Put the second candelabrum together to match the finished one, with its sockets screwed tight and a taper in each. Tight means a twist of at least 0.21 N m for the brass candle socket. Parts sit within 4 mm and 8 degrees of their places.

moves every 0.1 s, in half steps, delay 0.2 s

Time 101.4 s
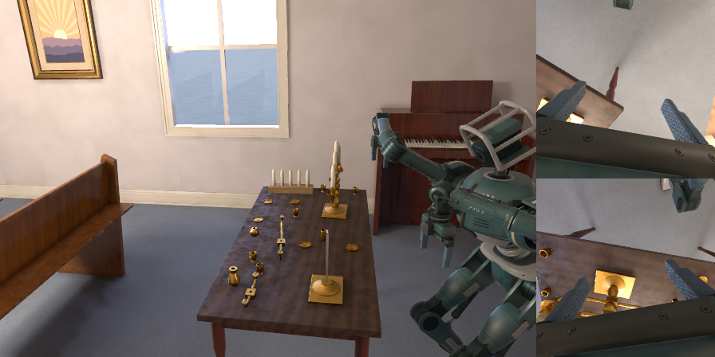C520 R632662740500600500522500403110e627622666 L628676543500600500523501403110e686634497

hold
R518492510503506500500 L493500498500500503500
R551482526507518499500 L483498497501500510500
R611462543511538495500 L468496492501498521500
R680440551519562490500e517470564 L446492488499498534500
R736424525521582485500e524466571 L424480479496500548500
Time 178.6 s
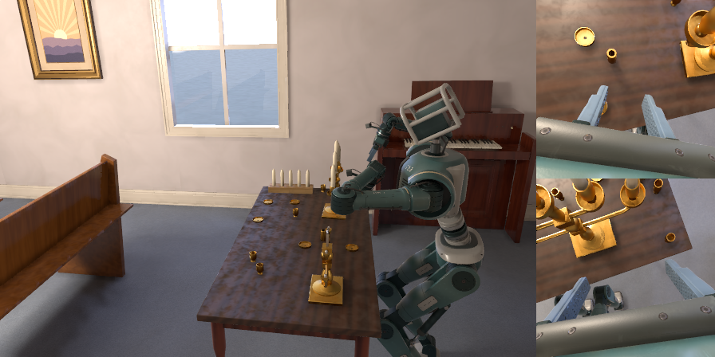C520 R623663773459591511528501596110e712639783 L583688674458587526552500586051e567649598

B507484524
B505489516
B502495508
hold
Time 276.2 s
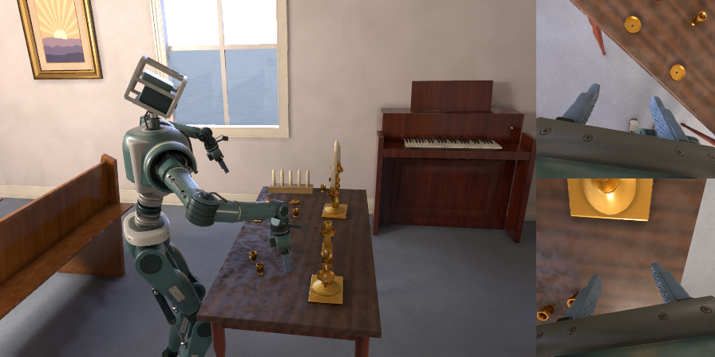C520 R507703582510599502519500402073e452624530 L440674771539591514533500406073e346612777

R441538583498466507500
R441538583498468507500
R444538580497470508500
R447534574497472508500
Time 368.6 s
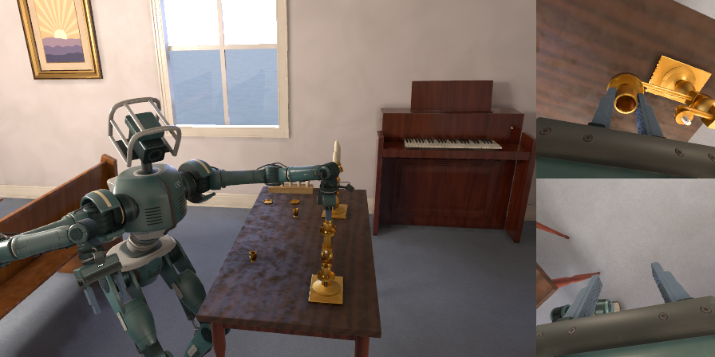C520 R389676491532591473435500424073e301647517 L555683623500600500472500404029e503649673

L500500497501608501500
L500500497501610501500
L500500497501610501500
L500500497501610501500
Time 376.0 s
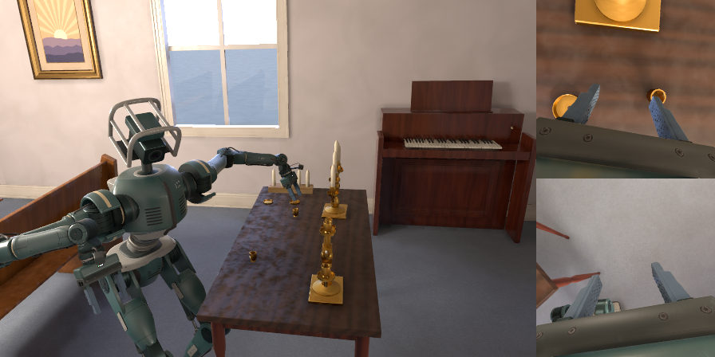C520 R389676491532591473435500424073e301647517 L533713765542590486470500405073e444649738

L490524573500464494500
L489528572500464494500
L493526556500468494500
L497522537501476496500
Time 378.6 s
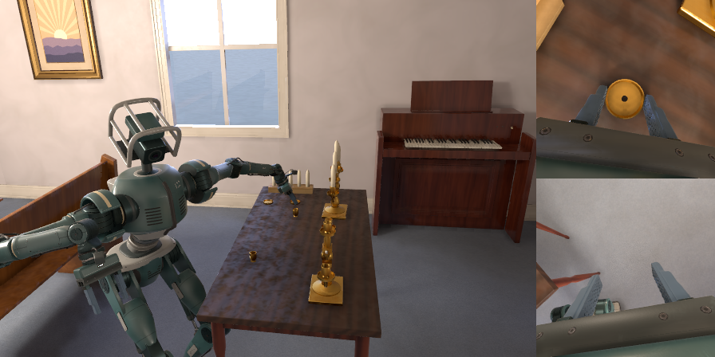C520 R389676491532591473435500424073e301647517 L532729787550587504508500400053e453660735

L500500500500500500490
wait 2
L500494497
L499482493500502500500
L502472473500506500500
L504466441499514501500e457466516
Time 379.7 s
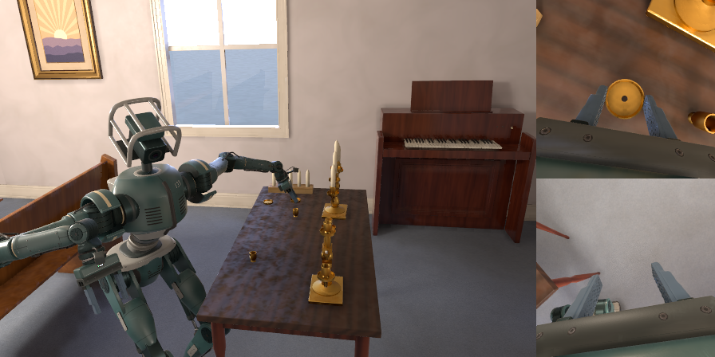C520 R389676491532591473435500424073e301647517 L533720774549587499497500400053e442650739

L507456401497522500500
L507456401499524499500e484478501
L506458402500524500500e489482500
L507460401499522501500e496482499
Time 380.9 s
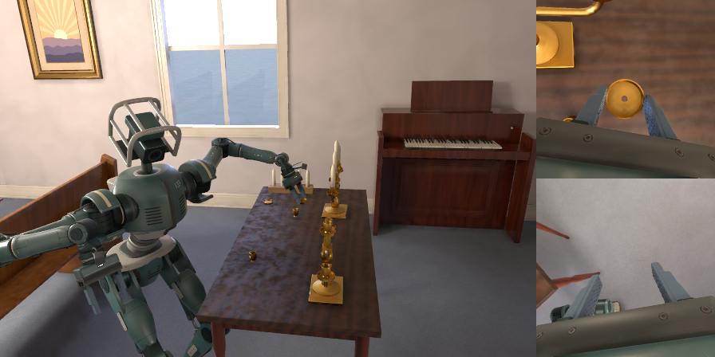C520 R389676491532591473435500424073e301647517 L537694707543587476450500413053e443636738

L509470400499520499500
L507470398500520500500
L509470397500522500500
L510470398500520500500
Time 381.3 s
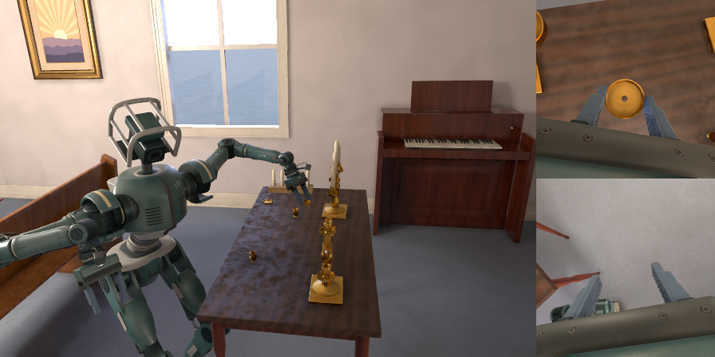C520 R389676491532591473435500424073e301647517 L539687685539587469438500422053e453637735

L510470398500520500500
L510470398499520499500
L509470400499520499500
L509470400500520500500
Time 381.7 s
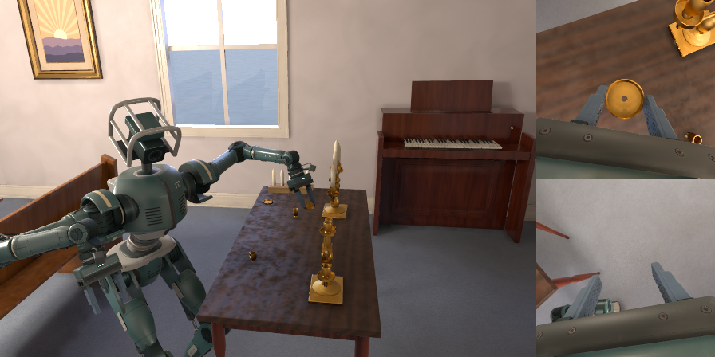C520 R389676491532591473435500424073e301647517 L542680659533587463425500434053e467642728

L509470397500520500500
L509470397499520499500
L507470398499520499500e569524425
L509470400500520500500e564512419
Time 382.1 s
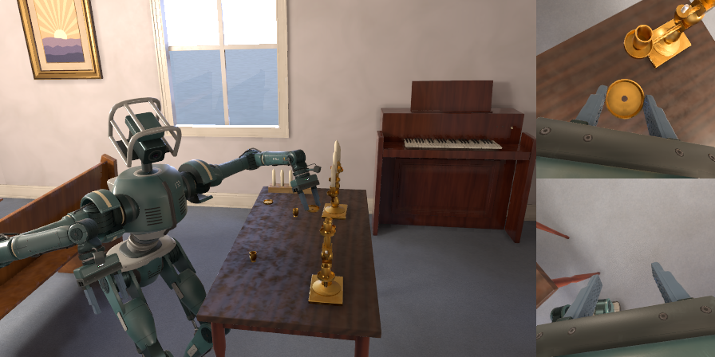C520 R389676491532591473435500424073e301647517 L543674639527587458417500445053e484649715

L509476400500520500500e555510416
L507484404499520499500
L505496425499518499500
L503508458500512500500
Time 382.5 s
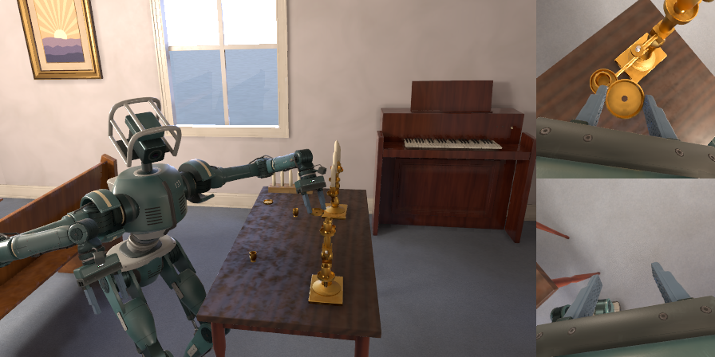C520 R389676491532591473435500424073e301647517 L545668615519587454408499460053e496652696

L500514483500506500500
L500508494
L499502499499502499500
hold
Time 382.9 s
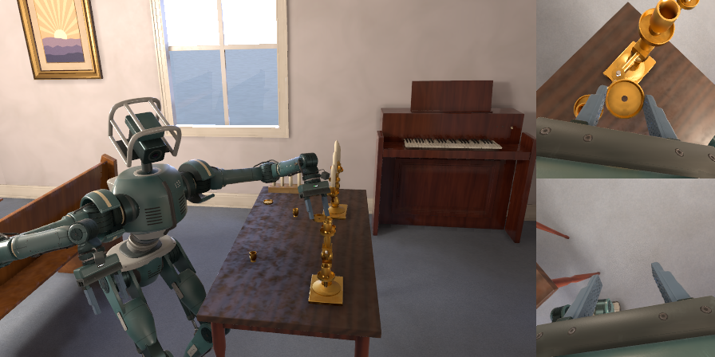C520 R389676491532591473435500424073e301647517 L545670609516587453406499466053e498653691

L501500501500500500500
hold
hold
hold
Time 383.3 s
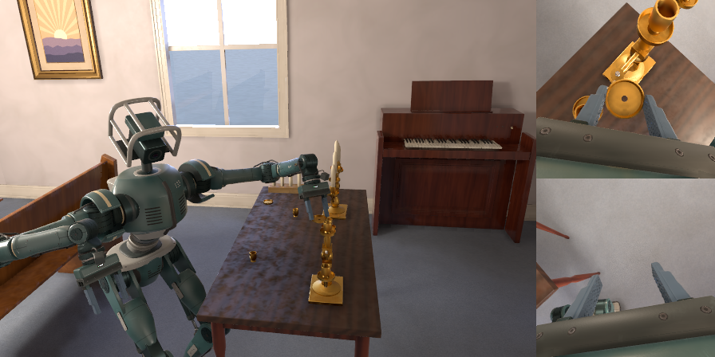C520 R389676491532591473435500424073e301647517 L545670609517587453406500466053e498653692

L506500492
L514502483
L526506472
L533510465
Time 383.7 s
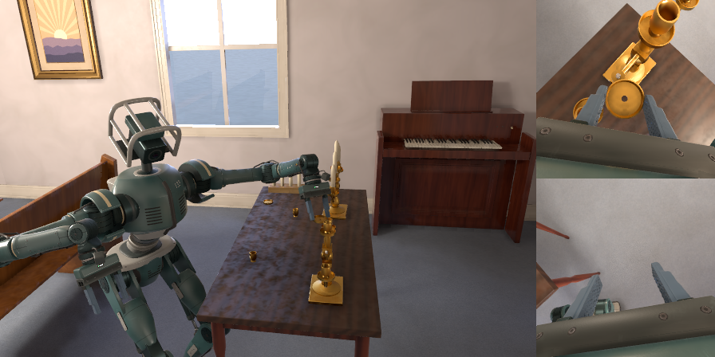C520 R389676491532591473435500424073e301647517 L547671607516587453406500466053e499653689

L526514472
L514514483
L506508494
hold
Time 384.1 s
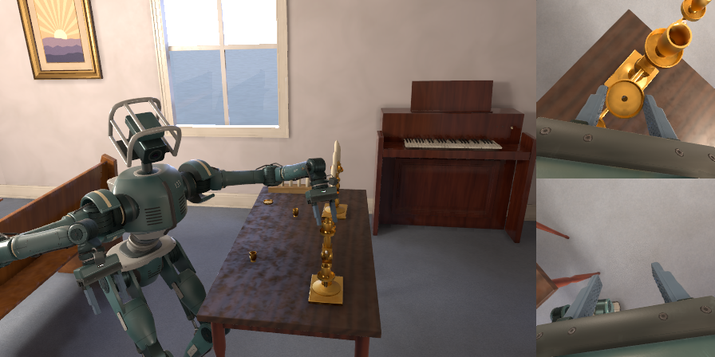C520 R389676491532591473435500424073e301647517 L552673601516587453406499466053e501654682

L500500500
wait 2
L500500500
L503502500
L503504500
L500506500
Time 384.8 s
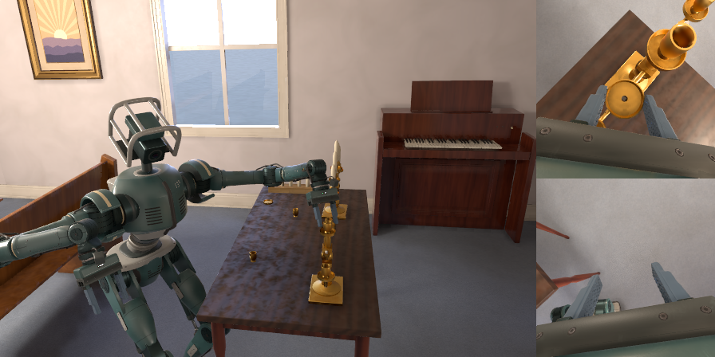C520 R389676491532591473435500424073e301647517 L553674601517587453406500466053e501654682

L500508500
L500508500
L500508500
L500508500
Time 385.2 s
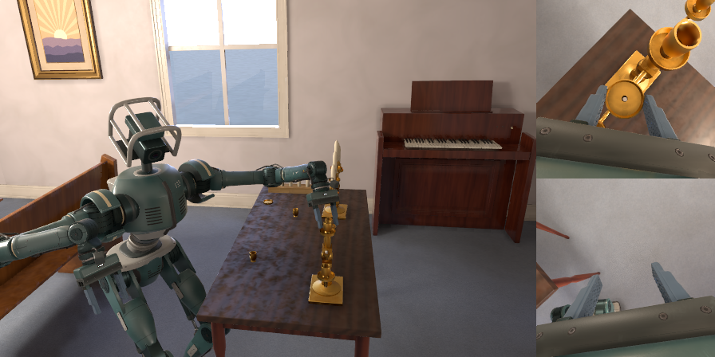C520 R389676491532591473435500424073e301647517 L553676601516587453406500466053e501655682

L500508500
L500506500
hold
hold
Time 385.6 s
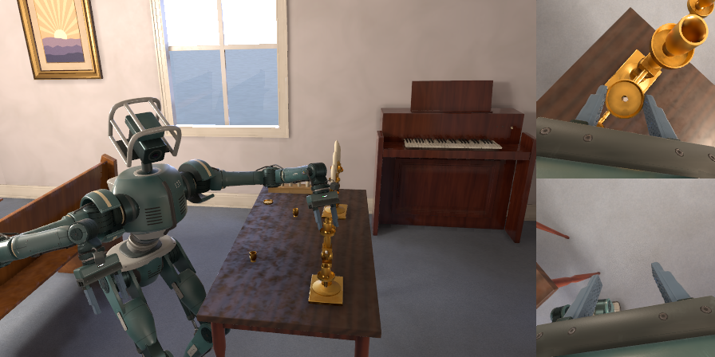C520 R389676491532591473435500424073e301647517 L553677601517586453406500466053e501655683

R511508509501494501474 L500502500501500501520
R525516520503488503500
R540524533504482507500 L500502500500500500500
R552532542506478509500
R563540550507472510500 L497490506
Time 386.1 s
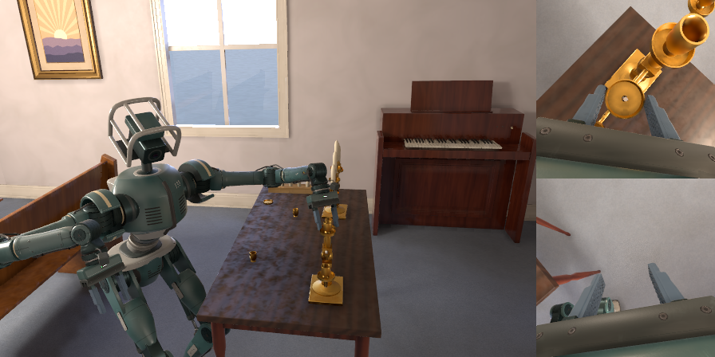C520 R394679495532592477442500419051e305647514 L553677601516587453406500466071e501655682

R568544556505468511500 L493480513
R568544556505468511500 L474478528501492501500
R568544556505468511500 L453484543503484500500
R568544559504466513500e597510468 L434492553504478501500
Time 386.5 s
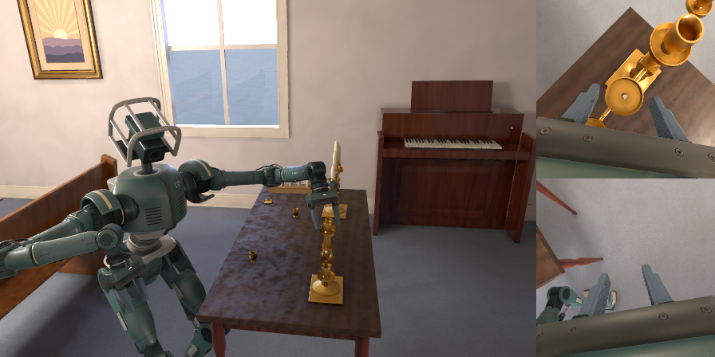C520 R407687505528595487459499409047e321649504 L551675603517587453406500465073e500654686

R570542558504466513500 L426500558504474504500
R570542555504468513500 L423504561504472504500
R568544556501468513500 L425506564506470503500
R568544556501466513500 L430506571504470504500
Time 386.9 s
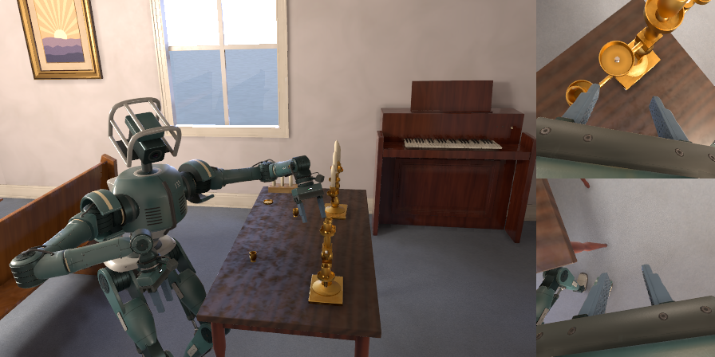C520 R423697518521598497483500401047e343652498 L537673615524588459414500449073e493652702

R568544556500468511500 L435504574504472504500
R567544555498468513500 L444504574504474504500
R567542552498468513500 L452504569504476504500
R563538548497470511500 L468504550501484504500
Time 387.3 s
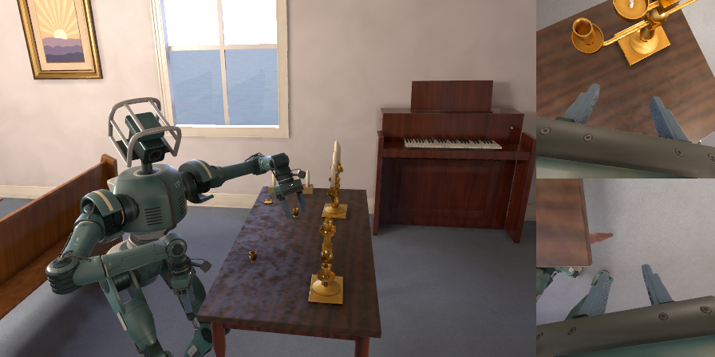C520 R438707530511599501508500400047e368657500 L522674630531590468427500432073e482648717

R555534542497474508500 L481502532501490504500
R542526532498480507500 L493502515
R529518522499486504500
R515508510499494501500 L500500500500500500500
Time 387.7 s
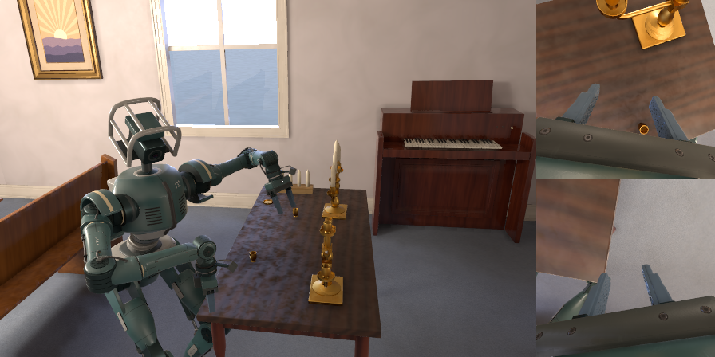C520 R452716541501600500531500405047e385660506 L516675640532591473435500424073e475645723

hold
hold
hold
B500502503
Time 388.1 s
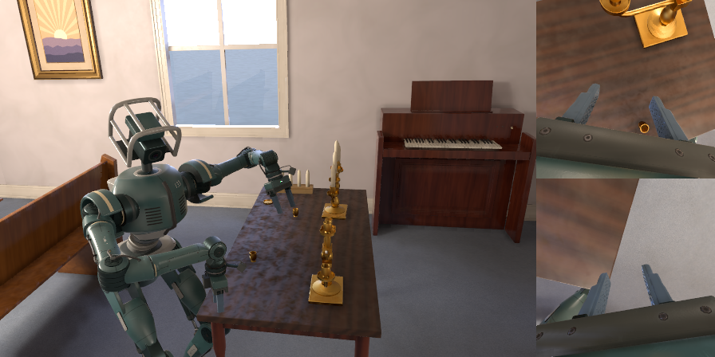C520 R454717542500600500534500406047e388660508 L516675640532591473435500424073e475645723

B500505508
B500509514
B500512520
B500515526
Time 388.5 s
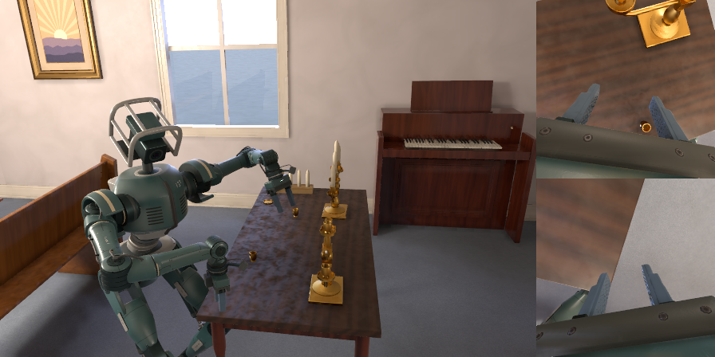C520 R457717545500600500536500407047e392660509 L517674645533591474437500422073e474645727

B499519532
B499522537
B499525541
B499527545
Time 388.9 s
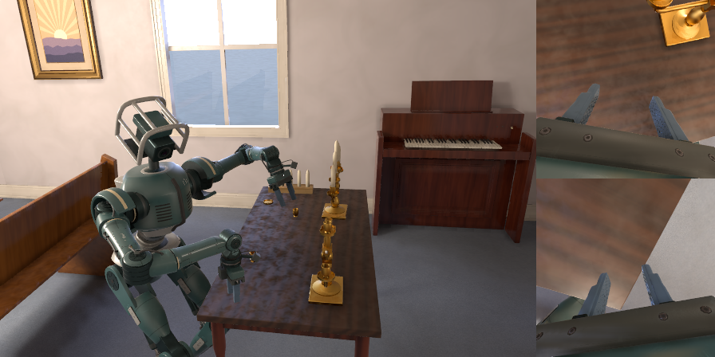C520 R470717559500600500544500410047e408660518 L519674664535591477445500417073e469645742

B499530549
B498532553
B498534556
R499500501 B498535559
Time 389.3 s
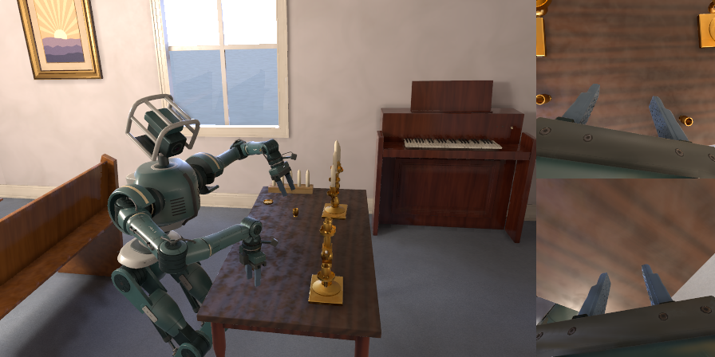C520 R488717588500600500559500419047e432660534 L520675700538591483460500408073e458645764

B498536561
B498537563
B498538564
B498538564
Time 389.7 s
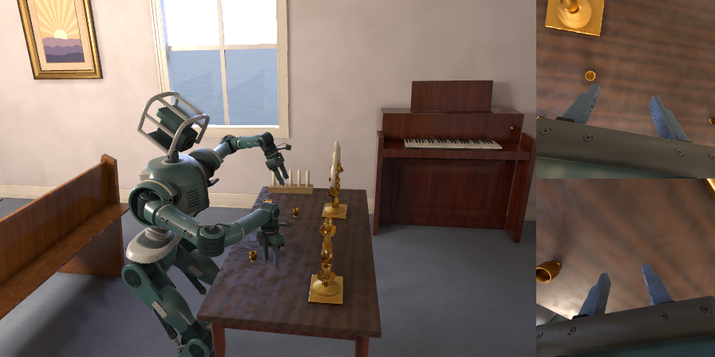C520 R503717623500600500573500432047e457660558 L513675738541591491478500402073e441645790

B497538564
B497538563
B498537562
B498536560
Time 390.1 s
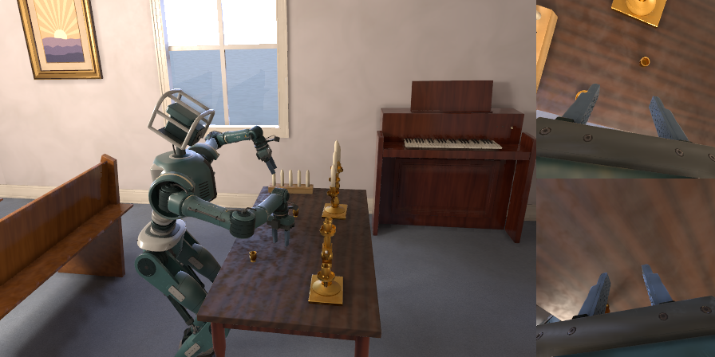C520 R510717656500600500584500445047e479660589 L500675771542591498495500400073e417645813

B498535558
B499533555
B499531552
B499529548
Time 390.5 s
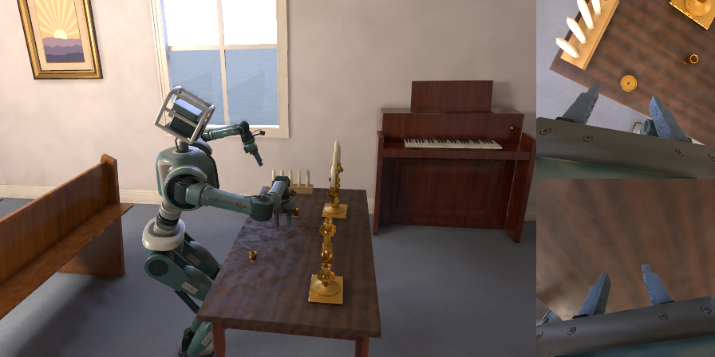C520 R512717692500600500592500461047e493660620 L481675804542591505513500401073e392645829

B499526544
B499523540
B499520535
B499518529
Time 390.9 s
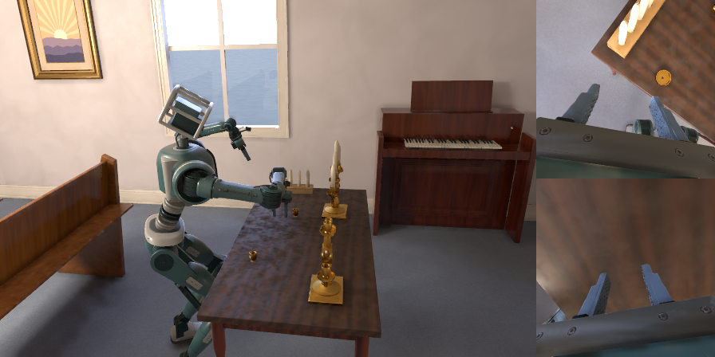C520 R509717719500600500597500475047e500660645 L463675825541591511526500404073e371645838

B500515523
B500511518
B500507513
B500504507
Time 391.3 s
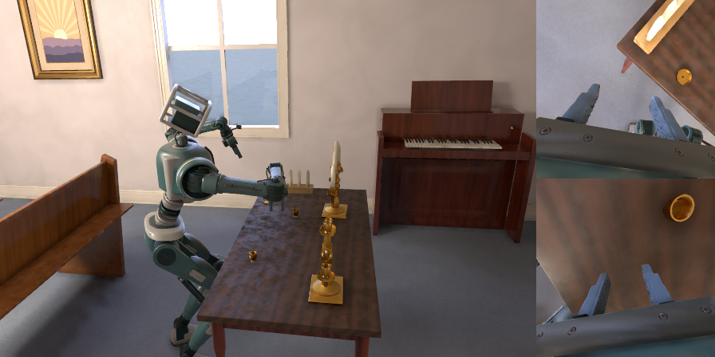C520 R505717735500600500598500482047e503660659 L451675837540591514534500406073e359645842

hold
hold
hold
hold
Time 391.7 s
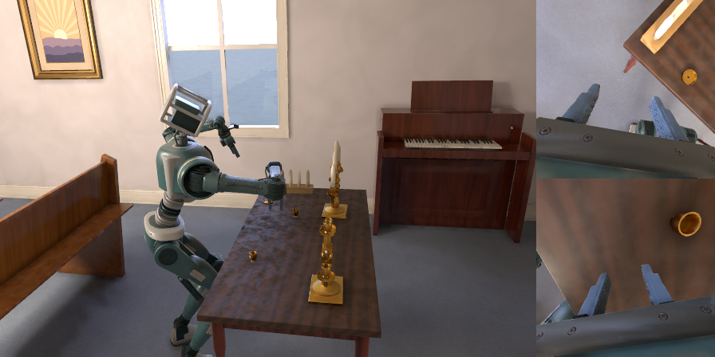C520 R505717736500600500599500483047e503660662 L450675838539591514535500406073e357645843

hold
R511496506500496500500
R527492510500492500500
R549488519500484500500
R570490527500478500500
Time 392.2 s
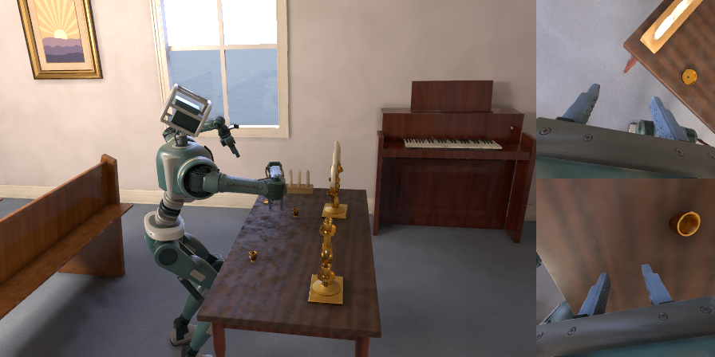C520 R507717737500600500599500485047e503660663 L450674838539591514535500406073e357645843

R580500531500476500500
R577510528500476500500
R559512518500482500500
R538508510500490500500
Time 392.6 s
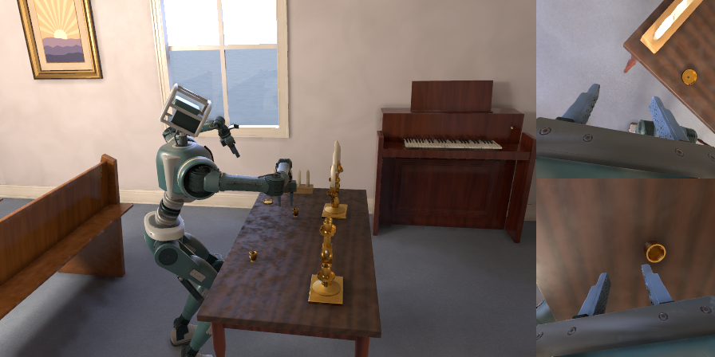C520 R522716742500600500600500501047e503659672 L450675838539591514535500406073e357645843

R518504505501494499500
hold
hold
hold
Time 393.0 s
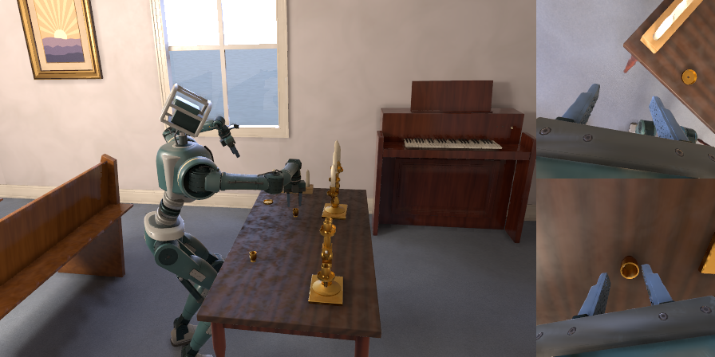C520 R529717744500600500600500509047e502659675 L450675838539591514535500406073e357645843

R503510500
R506520497
R507532496499502501500
R507536496
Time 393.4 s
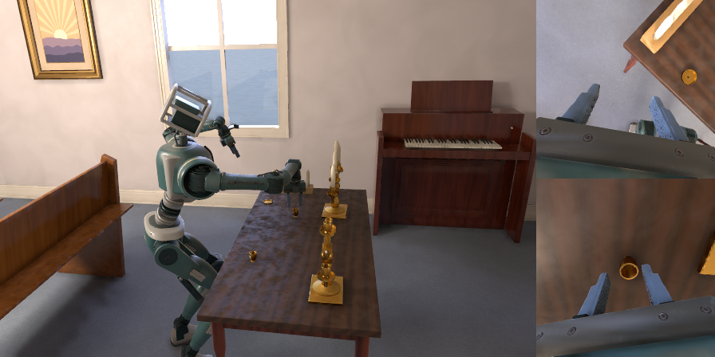C520 R530719744500600500600500509047e502660675 L450675838539591514535500406073e357645843

R503532497
R501524499
R500514500
hold
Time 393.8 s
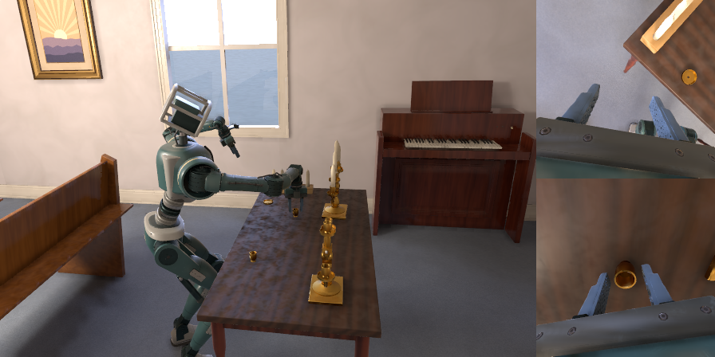C520 R531726743499600500600501508047e502663676 L450675838539591514535500406073e357645843

hold
R500498500501500499460
R500498500501500499460
R500500500500500500460
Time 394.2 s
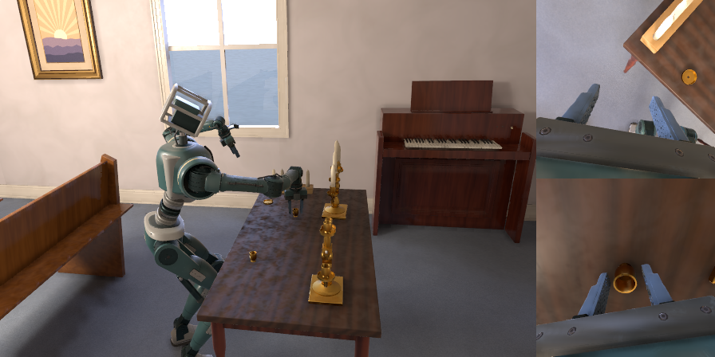C520 R531727743500600500600500508047e501663675 L450675838539591514535500406073e357645843

R500500500500500500464
hold
hold
hold
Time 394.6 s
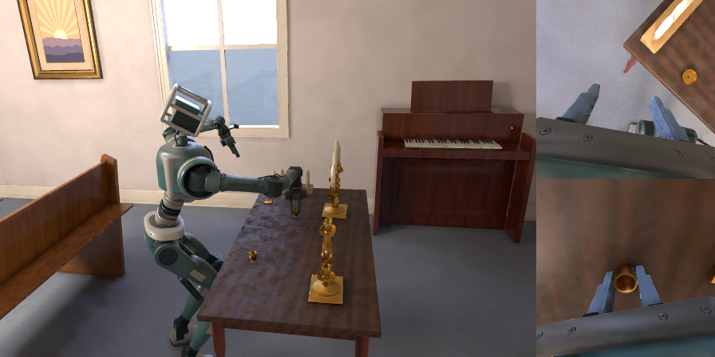C520 R531727743500600500600500508030e502663675 L450675838539591514535500406073e357645843

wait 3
R500498500
R500486500500498500500
R501468496500494500500
R505448473500488500500
R509438449499482501500
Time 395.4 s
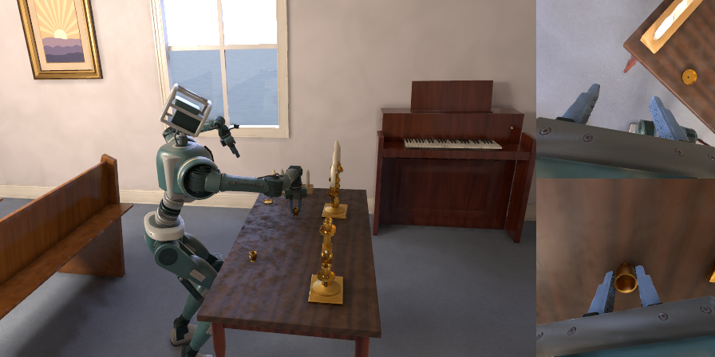C520 R531722742500600500599500511030e502661674 L450675838539591514535500406073e357645843

R515442424499480501500
R517452408500480500500
R517458400500480500500
R517458400499480501500
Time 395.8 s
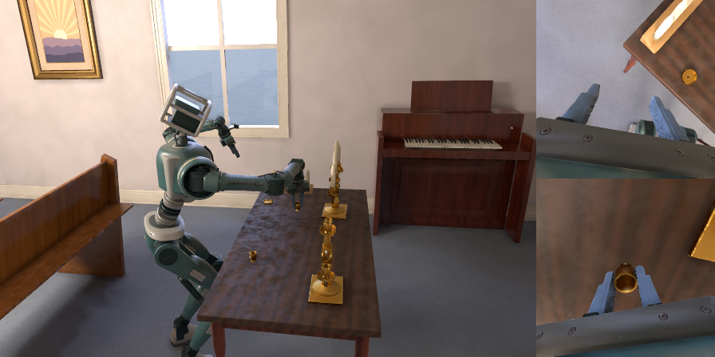C520 R533711728501600500597499524030e503655659 L450675838539591514535500406073e357645843

R519458401499480501500
R520458400499480501500
R519458401499480501500
R519460401499480501500
